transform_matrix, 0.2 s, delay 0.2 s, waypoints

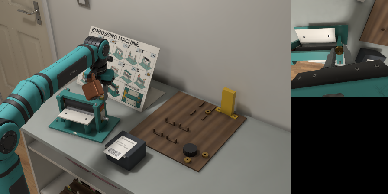R 580 -91 163, 0 0 -100, 6 -100 0, 24. Base. Camera -660 -690 1117, 77 26 -58, 29 -96 -3
matrix: 0.998 0.059 0.003 0.580 0.059 -0.998 -0.003 -0.091 0.002 0.003 -1.000 0.163; gripper: 0.024
base: 0.000 0.000 0.000

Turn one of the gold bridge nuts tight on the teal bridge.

matrix: 0.998 0.059 0.001 0.579 0.059 -0.998 -0.003 -0.092 0.001 0.003 -1.000 0.164; gripper: 0.028
base: 0.001 0.000 0.000
